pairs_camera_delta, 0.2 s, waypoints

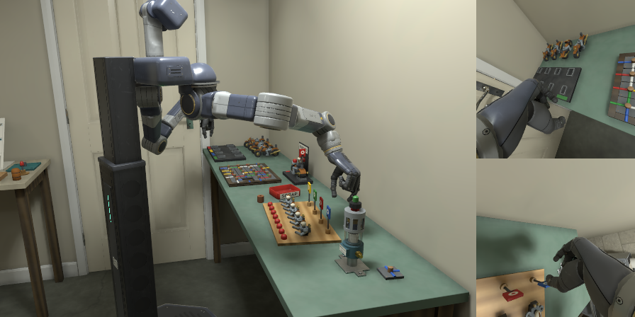R 330 118 1228, -21 97 12, 84 24 -48, 20, tips 15 23 124, 15 71 126, 6 44 74, -10 40 66, -22 39 60. L -158 -125 2048, 3 97 26, -50 23 -83, 20, tips 15 -22 125, 15 -72 126, 6 -44 74, -10 -40 66, -21 -40 59. Base. Camera 566, -2 -97 -25

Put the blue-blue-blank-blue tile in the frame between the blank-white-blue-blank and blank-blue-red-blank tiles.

R: position x=+24 y=+26 z=-48 rotation rx=-2.9 ry=+0.9 rz=+2.5 grip=-1 thumb thumb_x=+0 thumb_y=+0 thumb_z=+0 index index_x=+0 index_y=+0 index_z=+0 middle middle_x=+0 middle_y=-1 middle_z=-1 ring ring_x=+0 ring_y=+0 ring_z=+0 little little_x=+0 little_y=+0 little_z=+0 | L: position x=+0 y=-1 z=+0 rotation rx=+0.0 ry=+0.0 rz=+0.0 thumb thumb_x=+0 thumb_y=+0 thumb_z=+0 index index_x=+0 index_y=+0 index_z=+0 middle middle_x=+0 middle_y=+1 middle_z=-1 ring ring_x=+0 ring_y=+0 ring_z=-1 little little_x=+0 little_y=+0 little_z=+0 | base forward=+0 left=+0 turn_left=+0.0
